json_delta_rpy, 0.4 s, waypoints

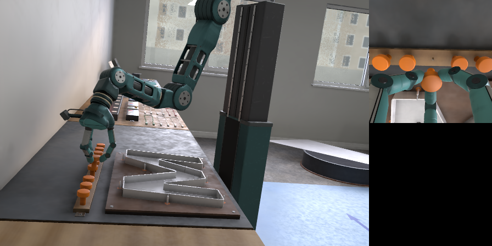R 497 176 96, 0 0 -100, -69 -72 0, 24, tips 0 -19 151, 19 11 152, -17 10 152. Base. Camera 673 1214 422, -39 -90 -19, -92 38 11

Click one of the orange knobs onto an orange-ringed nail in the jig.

{"arm": {"position": {"x": -58.8, "y": 43.3, "z": -5.7}, "rotation": {"roll": -0.7, "pitch": 0.4, "yaw": 11.4}, "grip": 0.23, "thumb": {"thumb_x": 0.0, "thumb_y": 34.5, "thumb_z": -24.6}, "index": {"index_x": -44.5, "index_y": -25.7, "index_z": -42.5}, "middle": {"middle_x": 44.0, "middle_y": -23.0, "middle_z": -42.0}}, "base": {"forward": -0.2, "left": 0.0, "turn_left": 0.0}}
